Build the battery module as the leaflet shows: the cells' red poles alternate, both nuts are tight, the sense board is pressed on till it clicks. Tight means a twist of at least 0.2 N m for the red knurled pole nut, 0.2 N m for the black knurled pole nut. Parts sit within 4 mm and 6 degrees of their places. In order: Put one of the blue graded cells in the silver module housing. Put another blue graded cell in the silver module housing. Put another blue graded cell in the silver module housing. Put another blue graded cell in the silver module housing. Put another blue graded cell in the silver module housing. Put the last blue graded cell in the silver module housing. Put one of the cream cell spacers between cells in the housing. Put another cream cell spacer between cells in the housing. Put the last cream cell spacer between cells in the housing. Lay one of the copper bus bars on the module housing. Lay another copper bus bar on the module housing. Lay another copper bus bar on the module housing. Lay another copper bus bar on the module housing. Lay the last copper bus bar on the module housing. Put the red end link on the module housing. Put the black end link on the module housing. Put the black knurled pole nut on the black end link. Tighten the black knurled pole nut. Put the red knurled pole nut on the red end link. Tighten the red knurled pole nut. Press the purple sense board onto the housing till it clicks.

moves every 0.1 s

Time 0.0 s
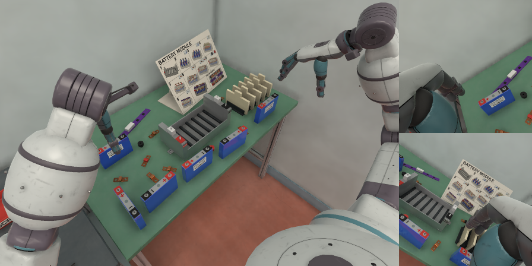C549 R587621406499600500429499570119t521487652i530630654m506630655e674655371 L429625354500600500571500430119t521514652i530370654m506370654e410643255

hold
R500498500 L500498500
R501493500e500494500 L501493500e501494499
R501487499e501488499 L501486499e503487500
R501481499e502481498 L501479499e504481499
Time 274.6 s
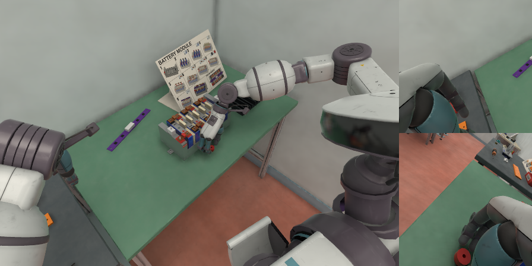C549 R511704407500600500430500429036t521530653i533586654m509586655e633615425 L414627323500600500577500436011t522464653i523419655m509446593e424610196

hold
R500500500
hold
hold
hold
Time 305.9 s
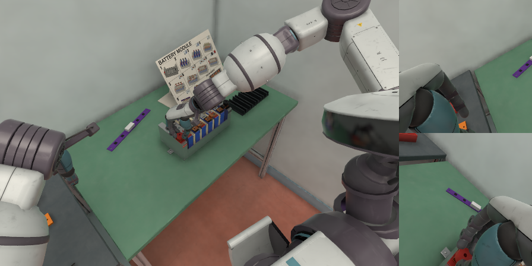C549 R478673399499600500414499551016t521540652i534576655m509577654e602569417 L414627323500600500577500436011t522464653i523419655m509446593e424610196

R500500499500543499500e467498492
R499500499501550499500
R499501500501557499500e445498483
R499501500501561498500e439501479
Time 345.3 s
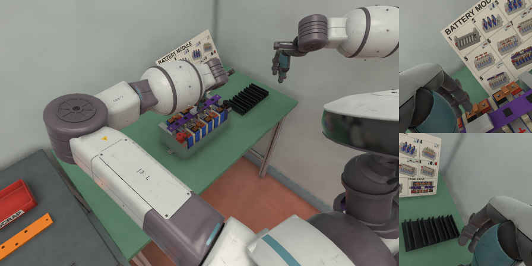C549 R581637445500600500504500600031t521532654i534584655m509584655e694582397 L491665429497600501570503429038t521471654i534413655m509413655e437588326

L473476463e475487460
L471478459499500499500e473488454
L470482458e475491453
L470481459499500499500e476492450
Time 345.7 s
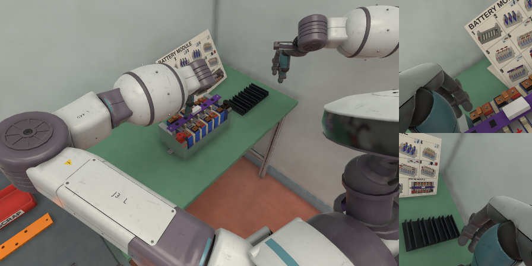C549 R581637445500600500504500600031t521532654i534584655m509584655e694581397 L479656412498600501570503429038t521471654i534413655m509413655e426583308

L471482459e478494449
L471481459499500499500e481494448
L470481458
L470481458
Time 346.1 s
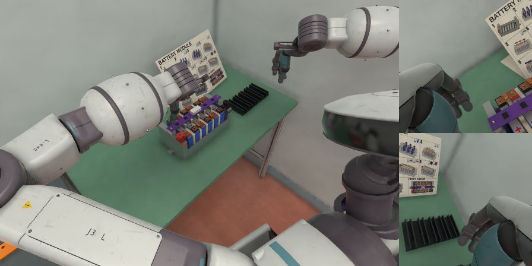C549 R581637445499600500504500600031t521532654i534584655m509584655e694582397 L467648395499600501570502429038t521471654i534413655m509413655e418581286

L470481459
L470482459498500499500e490501445
L471482461e493501447
L473482463e495505450
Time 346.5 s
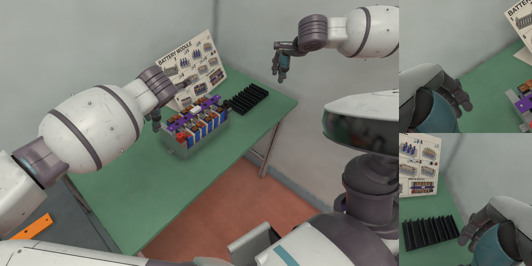C549 R581637445499600500504500600031t521532654i534584655m509584655e694582397 L455640378500600500570501429038t521471654i534413655m509413655e413582263

L479487471e497506461
L485491480e499503473
L493496491
L498498498
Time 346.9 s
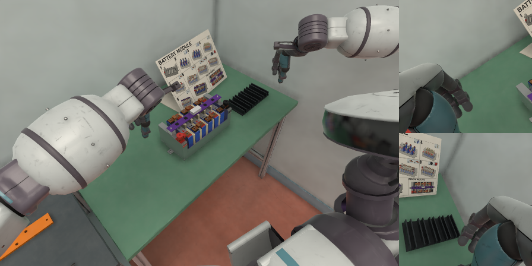C549 R581637445500600500504500600031t521532654i534584655m509584655e694581397 L450637371500600500570500429038t521471654i534413655m509413655e412584250

L500500501
hold
hold
hold
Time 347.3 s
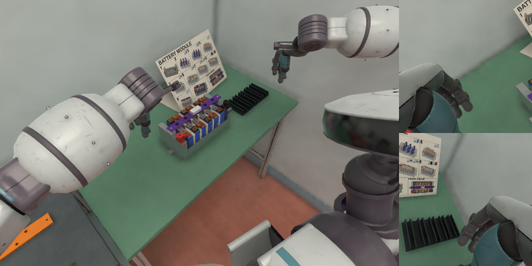C549 R581637445500600500504500600031t521532654i534584655m509584655e694581397 L450637371500600500570500429038t521471654i534413655m509413655e412584251

hold
hold
hold
hold
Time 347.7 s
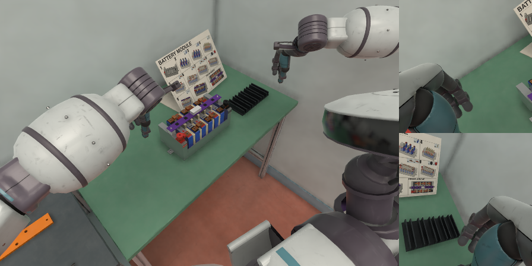C549 R581637445500600500504500600031t521532654i534584655m509584655e694581397 L450637371500600500570500429038t521471654i534413655m509413655e412584251

hold
hold
hold
hold
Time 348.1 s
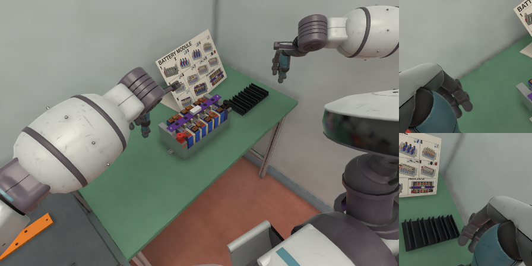C549 R581637445500600500504500600031t521532654i534584655m509584655e694581397 L450637371500600500570500429038t521471654i534413655m509413655e412584251

done
